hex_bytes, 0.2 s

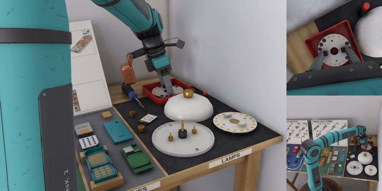R 59 339 855, 24 97 5, 20 0 -98, 67. Camera 369, -3 39 92, 100 7 0

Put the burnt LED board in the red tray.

7F880082380080080080D
